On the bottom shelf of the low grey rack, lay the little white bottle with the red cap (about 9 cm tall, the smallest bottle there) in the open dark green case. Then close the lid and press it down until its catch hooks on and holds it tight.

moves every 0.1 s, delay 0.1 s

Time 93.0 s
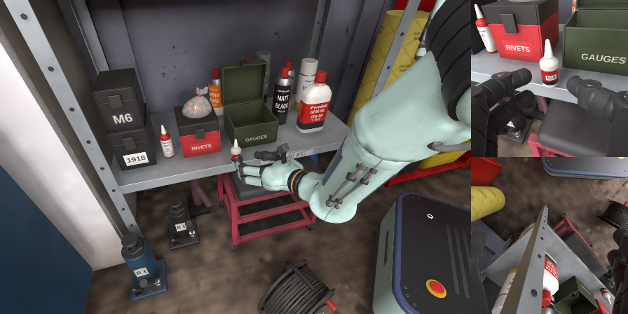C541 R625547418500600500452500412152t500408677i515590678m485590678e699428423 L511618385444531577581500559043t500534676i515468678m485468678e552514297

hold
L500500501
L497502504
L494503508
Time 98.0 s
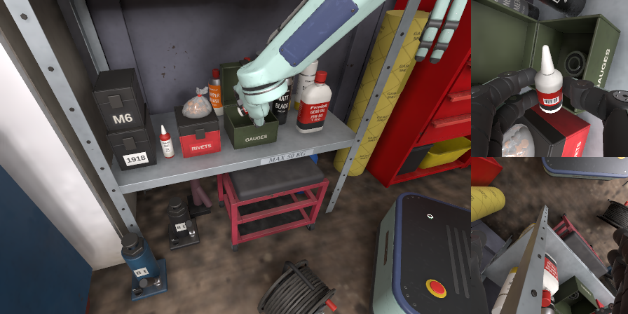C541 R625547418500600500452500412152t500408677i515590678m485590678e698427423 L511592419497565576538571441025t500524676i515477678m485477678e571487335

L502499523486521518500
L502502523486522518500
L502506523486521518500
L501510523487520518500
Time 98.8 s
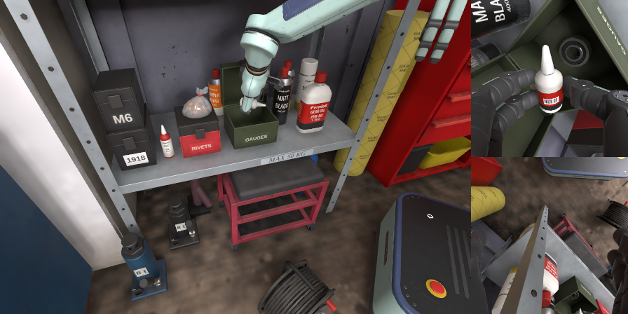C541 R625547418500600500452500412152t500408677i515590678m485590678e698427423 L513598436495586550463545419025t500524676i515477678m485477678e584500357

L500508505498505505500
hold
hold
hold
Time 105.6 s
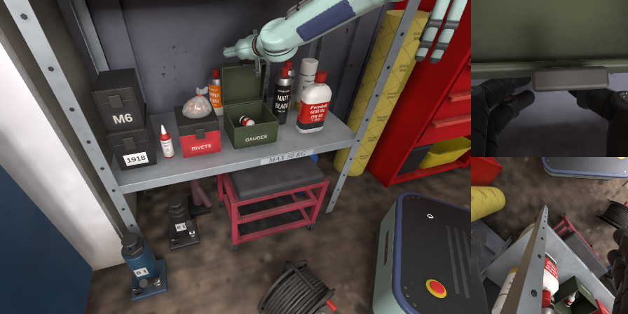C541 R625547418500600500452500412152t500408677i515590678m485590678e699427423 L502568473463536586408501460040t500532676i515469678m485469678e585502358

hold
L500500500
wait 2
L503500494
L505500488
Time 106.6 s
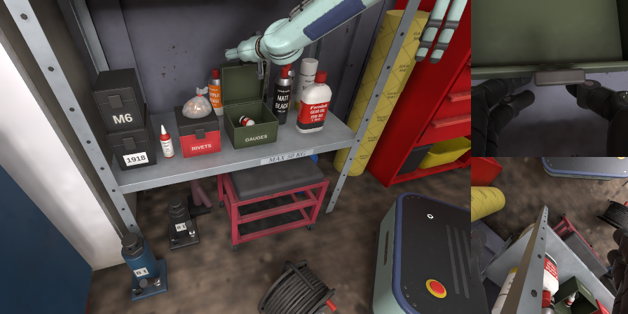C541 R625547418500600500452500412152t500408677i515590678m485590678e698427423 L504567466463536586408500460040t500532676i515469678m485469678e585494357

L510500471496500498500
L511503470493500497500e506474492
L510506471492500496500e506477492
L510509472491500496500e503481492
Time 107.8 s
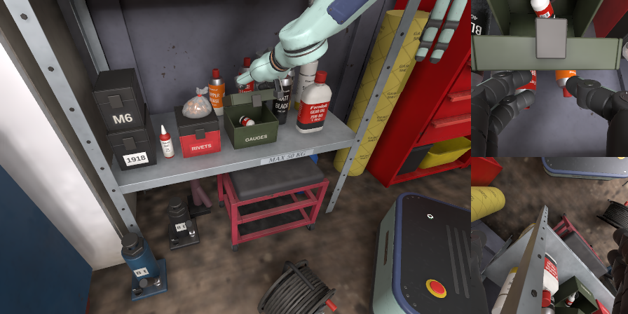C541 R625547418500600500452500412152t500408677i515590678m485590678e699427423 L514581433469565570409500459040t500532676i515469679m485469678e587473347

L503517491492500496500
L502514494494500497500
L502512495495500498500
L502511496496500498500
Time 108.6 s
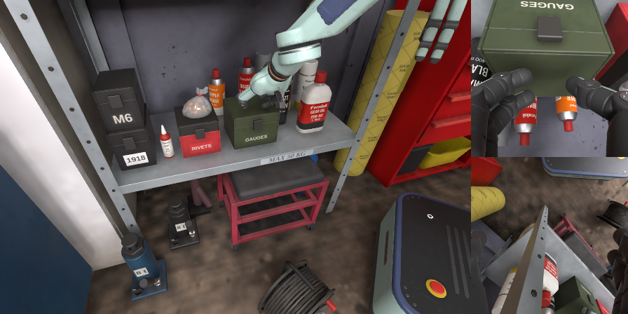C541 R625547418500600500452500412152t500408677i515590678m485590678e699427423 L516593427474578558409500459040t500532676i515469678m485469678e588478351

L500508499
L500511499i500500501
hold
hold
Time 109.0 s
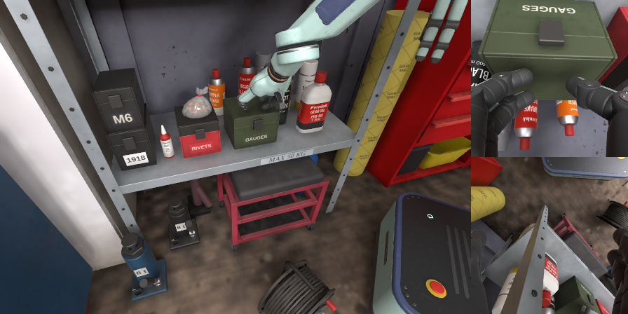C541 R625547418500600500452500412152t500408677i515590678m485590678e699427423 L516594427475578557409501459040t500532676i515470676m485469678e588479352

hold
L500503497t500504500i500493503m500496500
L500494495t500508500i500488503m500492500
L503482491t500511500i500483502m500489500
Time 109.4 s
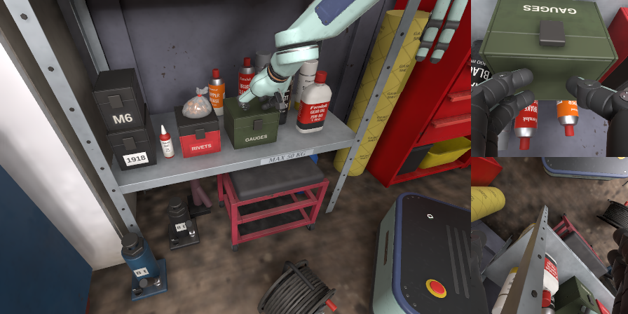C541 R625547418500600500452500412152t500408677i515590678m485590678e699427423 L516594426476579557409501459041t500533676i515470677m485469678e588479352

L505469486t500511500i500484500m500489500
L509466477t500511500i500490499m500489500
L511470469t500511500i500492499m500489500
L513476463t500511500i500492499m500488500
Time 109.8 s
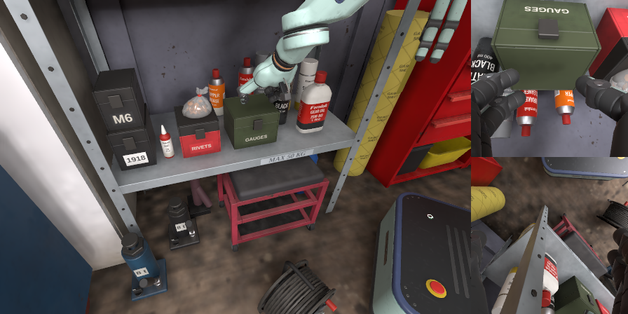C541 R625547418500600500452500412152t500408677i515590678m485590678e699427423 L518583420475579556409500459070t500546677i515452679m485456678e591468347

L514480461t500511500i500491499m500488500
L514486462t500511500i500489500m500488500
L513490465t500511500i500489500m500489500
L510494473t500511500i500489500m500489500e504485484
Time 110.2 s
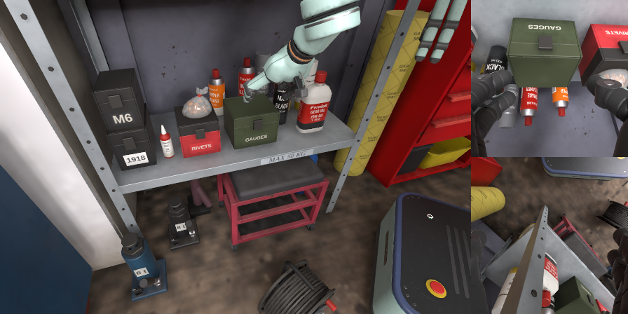C541 R625547418500600500452500412152t500408677i515590678m485590678e699427423 L523575404475579556409500459096t500560677i515441678m485441678e593455335

L507496482t500512500i500489500m500489500e504491491
L504498492t500511500i500489500m500489500
L501500497t500511500i500489500m500489500
Lt500509500i500489500m500489500
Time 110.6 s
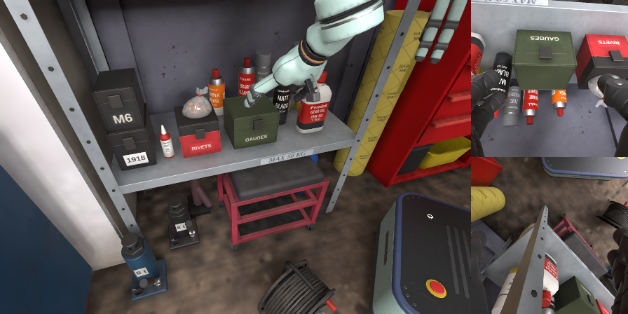C541 R625547418500600500452500412152t500408677i515590678m485590678e699427423 L526573396475579556409500459128t500576677i515426678m485425678e594450330

Lt500508501i500489500m500489500
Lt500510500i500491500m500491500
Li500493500m500494500
Lt500505499i500497500m500497500
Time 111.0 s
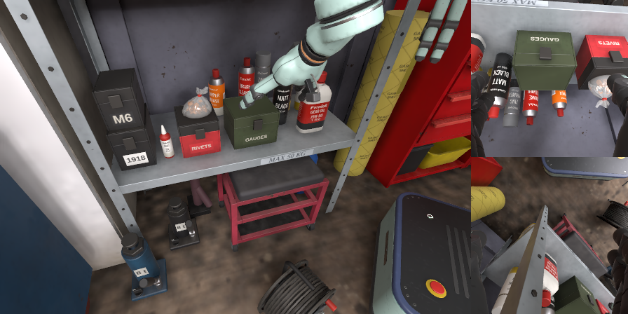C541 R625547418500600500452500412152t500408677i515590678m485590678e699427423 L526573396475579556409500459152t500587677i515413678m485412678e594450330

hold
hold
hold
hold
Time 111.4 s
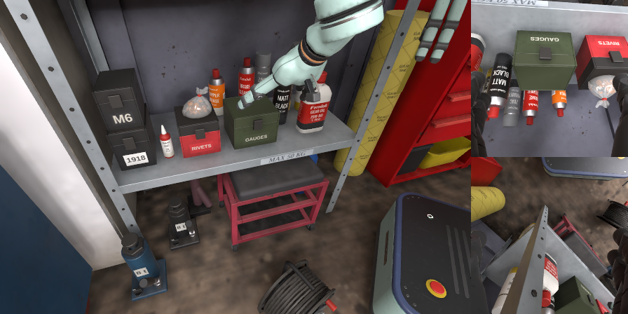C541 R625547418500600500452500412152t500408677i515590678m485590678e699427423 L526573396475579556409500459152t500592676i515410678m485409678e594450330

hold
hold
hold
hold
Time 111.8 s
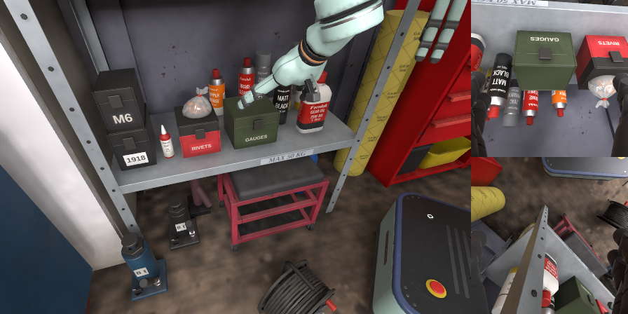C541 R625547418500600500452500412152t500408677i515590678m485590678e699427423 L526573396475579556409500459152t500592676i515410678m485409678e594450330

hold
hold
hold
hold
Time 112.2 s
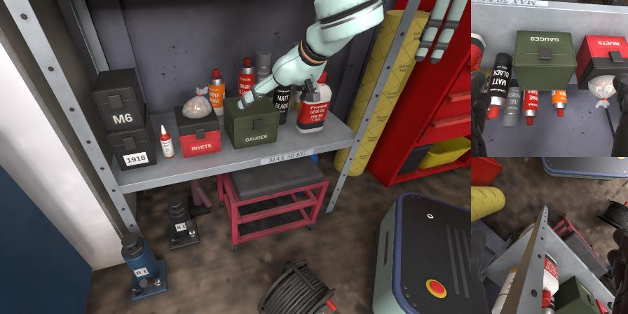C541 R625547418500600500452500412152t500408677i515590678m485590678e699427423 L526573396475579556409500459152t500592676i515410678m485409678e594450330

done
